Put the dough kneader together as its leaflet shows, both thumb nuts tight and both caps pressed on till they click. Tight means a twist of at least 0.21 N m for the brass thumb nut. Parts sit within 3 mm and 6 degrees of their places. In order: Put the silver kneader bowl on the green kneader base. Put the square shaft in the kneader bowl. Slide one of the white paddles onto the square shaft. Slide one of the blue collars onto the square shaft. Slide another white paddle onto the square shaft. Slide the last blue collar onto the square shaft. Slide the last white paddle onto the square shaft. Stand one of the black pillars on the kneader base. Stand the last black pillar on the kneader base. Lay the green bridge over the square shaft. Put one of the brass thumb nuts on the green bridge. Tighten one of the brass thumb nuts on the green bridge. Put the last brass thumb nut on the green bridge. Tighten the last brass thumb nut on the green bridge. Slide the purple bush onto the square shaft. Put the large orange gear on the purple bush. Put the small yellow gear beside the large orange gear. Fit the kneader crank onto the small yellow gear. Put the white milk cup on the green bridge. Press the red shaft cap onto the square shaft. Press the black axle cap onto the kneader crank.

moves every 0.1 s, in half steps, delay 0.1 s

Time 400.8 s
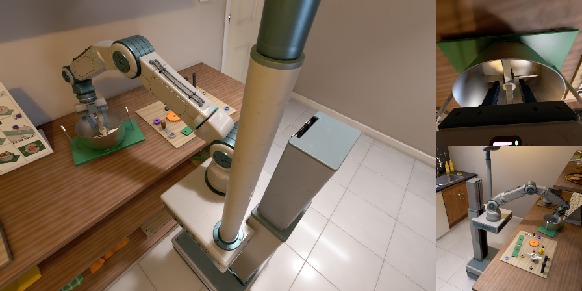C548 R383654406521593468582501557037e444564391

R500492500
R500480500
R500454500
R500426500
R504402502
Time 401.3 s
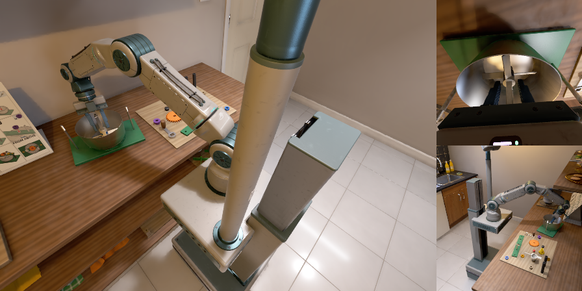C548 R383648406521593468582501557037e446560390

R508390502
R529406514502502501504
R563438530504504502500
R593472546505506503503
R605492549507506503500
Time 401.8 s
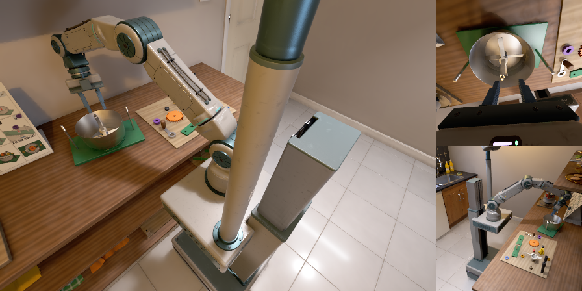C548 R392627410519593470583501555045e457546388

R607502550507506503500
R607506550507506503500
R606510552507508503500
R606514552507508503500
R606518552508506502500
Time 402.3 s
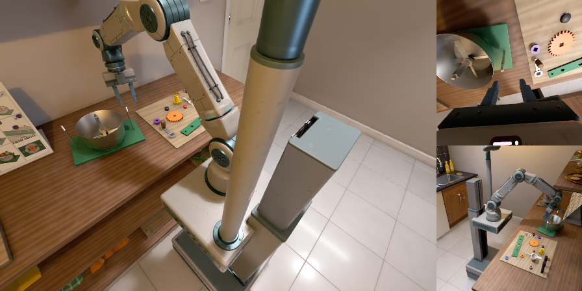C548 R419628423513596475587501550044e474534388

R607518550508506502500
R605518549508506502500
R605518549507506503500
R604518551509506504500
R606518552510506502500
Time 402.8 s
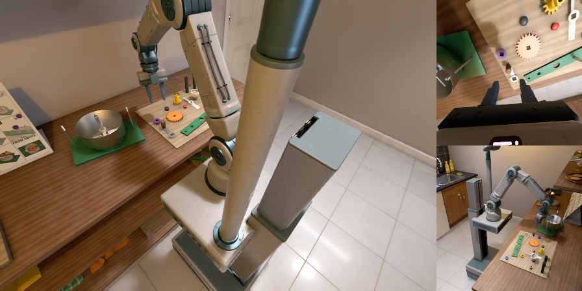C548 R446633436509598481589500545044e486528388

R605518549508506502500
R605520549507506503500
R607518550507506503500
R607516550508508502500
R604518551508508502500
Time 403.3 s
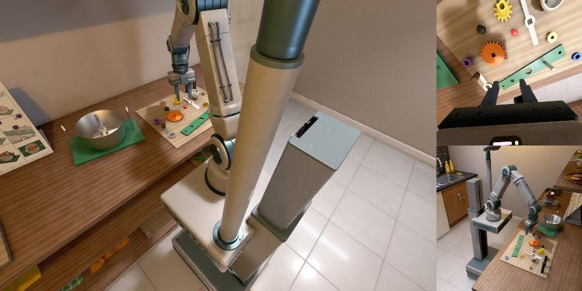C548 R473637449505599487592500540044e496527391

R604520551508506502500
R607520550507506503500
R605520549509506504500
R603528548510506502500
R600540546508506502500
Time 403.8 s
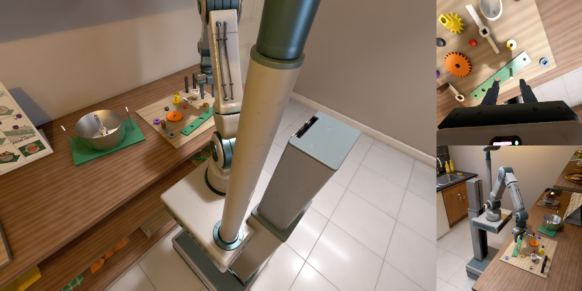C548 R499643462502600494594501535044e505529399

R591552542506506501500
R581558540506506501500
R561552531506504501500
R542538519
R522520510
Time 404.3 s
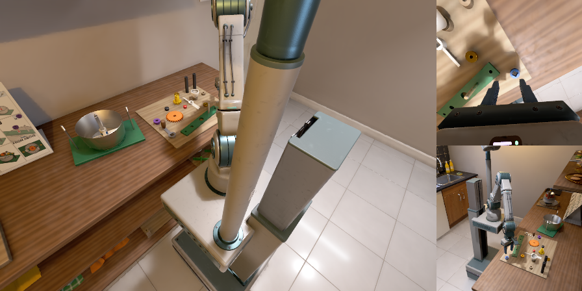C548 R520656472500600499595500530044e512536410

R507508503502500501500
hold
hold
R500498500
hold
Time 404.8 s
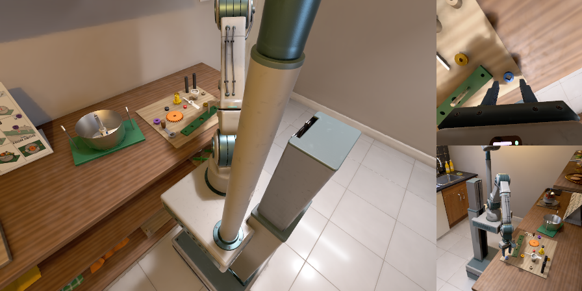C548 R521657473500600500595500530044e512537411

R500500500
R500508500500502500500
R497520501500504500500
R497536501
R497546501500502500500
R500542500
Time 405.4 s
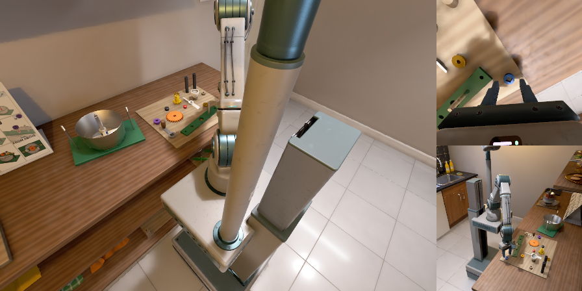C548 R521662473500600500596500528044e512540415

R500528500
R500512500
R500504500
hold
R500500500500500500460
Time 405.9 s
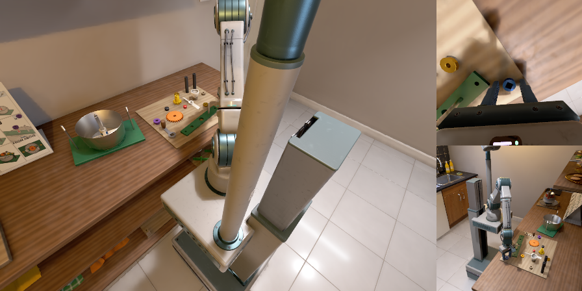C548 R521667473500600500596500528044e512542417

R500500500500500500460
R500500500500500500473
hold
R498492499
R498480499
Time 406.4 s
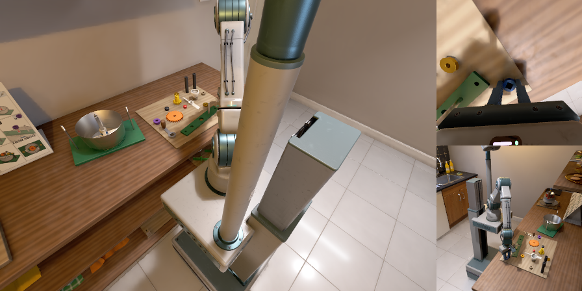C548 R521667473500600500596500528027e512542417

R491460496
R476438489500496500500
R455424479500492500500
R436422468500488500500
R420432463500486500500
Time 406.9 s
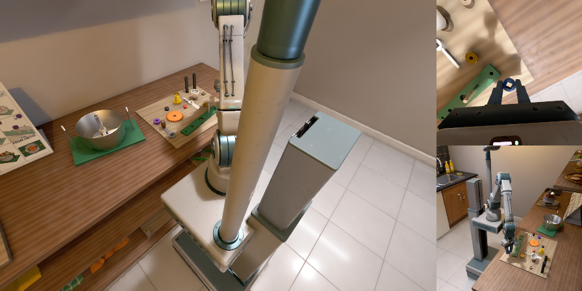C548 R513652469500600500595500533027e509533405

R409444458498486499500
R402458454498484499500
R398468453500482500500
R398474455500482500500
R398476453500482500500
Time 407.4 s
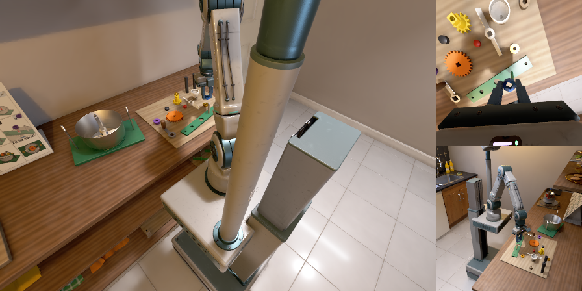C548 R488641458500600500589499546027e502526392

R396478454499482502500
R397478452499484502500
R398476453500484500500
R398476453500482500500
R397478452500482500500
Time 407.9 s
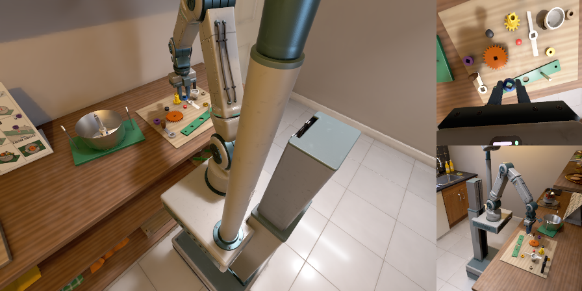C548 R462635445500600501581499559027e496523383

R396478454499482502500
R396480454499482502500
R397484452498482499500
R395486451500482500500
R395488451500482500500
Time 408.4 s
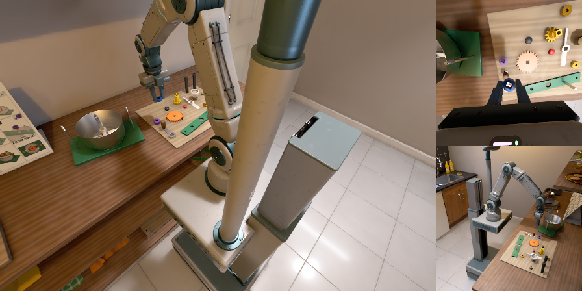C548 R435630432501600500570499571027e488525380

R397488452499482502500
R397490452499482502500
R395490451500482500500
R395490451500484500500
R396492454500482500500
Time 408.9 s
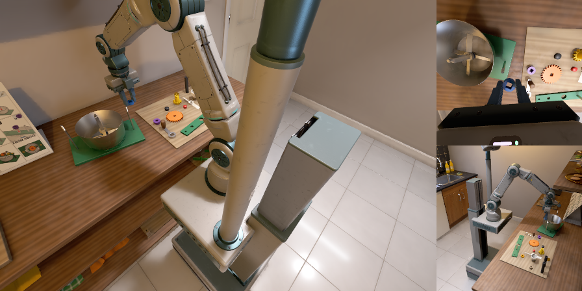C548 R409628419501600500558500582027e476529380

R398492455499482502500
R400490454499482502500
R406490456499484502500
R426492465502488501500
R449496476502492501500
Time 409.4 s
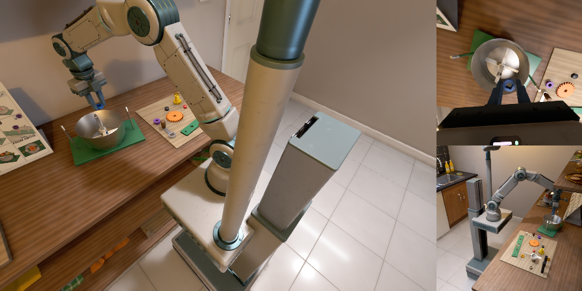C548 R385625408501600500545500589027e462538379

R473496487
R489498495
hold
hold
hold
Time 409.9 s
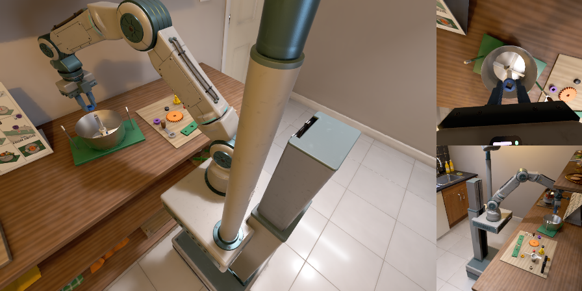C548 R381625406500600500544500590027e460539379

R504510500500498500500
R508518497
R509524495499498502500
R509522495499498502500
R505520498
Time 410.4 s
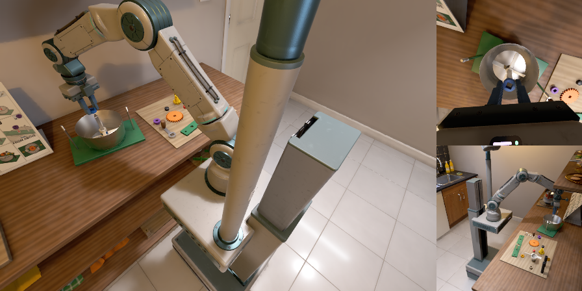C548 R383629406499600500543500590027e461539379

R502520501
R500520500
R500522500
R502530501
R500538500
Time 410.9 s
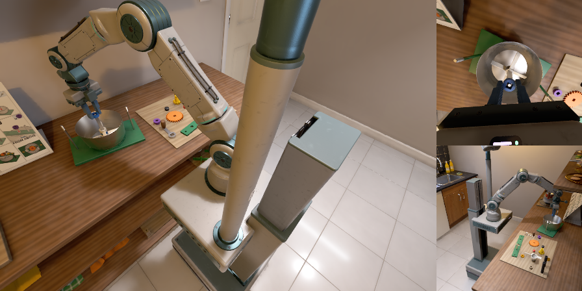C548 R383635406499600500542500591027e459540380

R500548500
R500554500
R500556500
R500552500
R500538500
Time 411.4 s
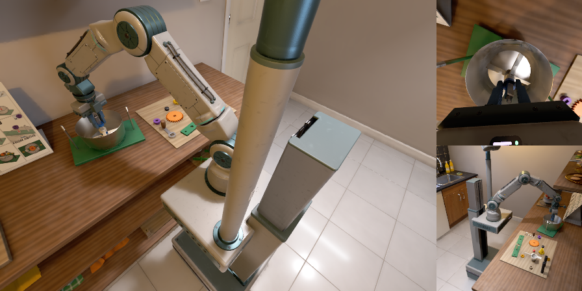C548 R383648406500600500543500590027e455545382

R500524500
R500510500
hold
hold
hold
R500500500500500500515
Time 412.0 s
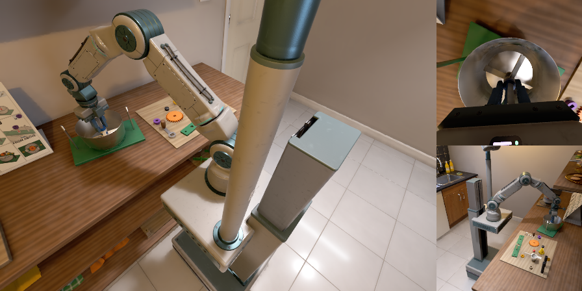C548 R383651406499600500543500591027e454546382

R500500500500500500510
hold
hold
R500492500
R500480500
R500456500
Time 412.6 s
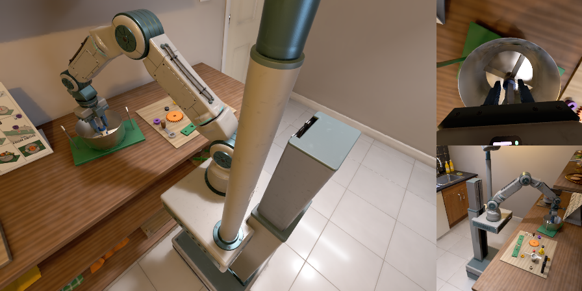C548 R383651406499600500543500591037e455545382

R502430501
R506408505
R515398511500502500500
R535416529500508500504
R561454553500514500500
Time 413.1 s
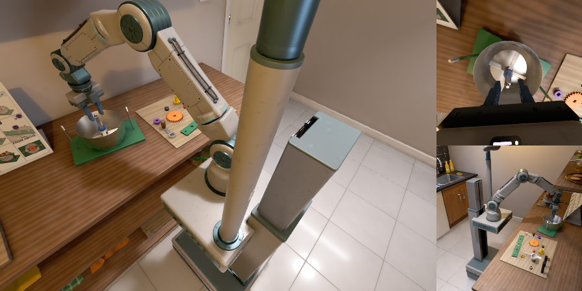C548 R385630407499600500543500590037e463537379

R582486571499520497500
R590500577499522497500
R589504574500522500504
R589508574500520500500
R588512576500520500500
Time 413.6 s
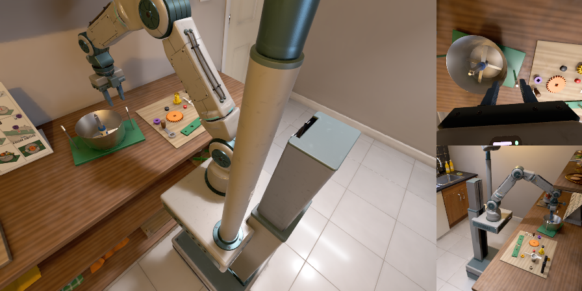C548 R405627425499600500559500581045e475532383

R588518576500520500500
R587524574500520500500
R585530573501520498500
R583534572499520497500
R585534573500520500500
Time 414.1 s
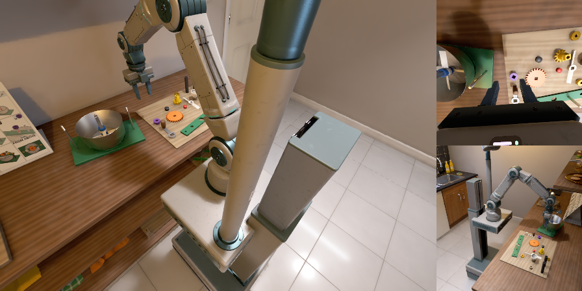C548 R427633445500600500572500569045e481532390

R586534571500520500500
R586534571500520500500
R583534572500520500500
R584534575500520500500
R585532573500520500500
